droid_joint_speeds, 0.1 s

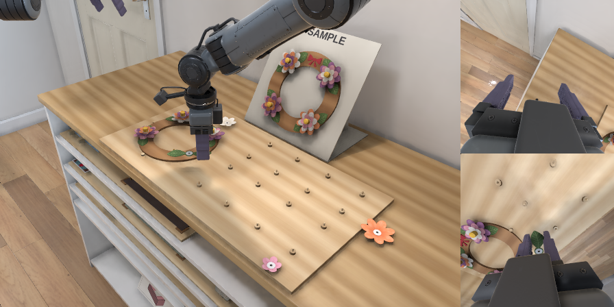R joints -6 59 -65 118 -28 -57 158, 115 -242 76, 1 0 -100, -84 -54 0, 26. L joints 5 2 29 99 -52 -75 25, 508 380 222, 45 0 -89, 0 -100 0, 94. Torso joints 787. Base. Camera -539 -684 612, 72 40 -57, 49 -87 0

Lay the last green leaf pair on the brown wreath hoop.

[-0.31, -0.72, 0.74, -0.21, -0.64, -0.41, 0.11, 0.75, 0.00, 0.01, -0.01, -0.01, 0.02, 0.01, 0.00, 0.00, 0.002, 0.000, 0.000, 0.00]
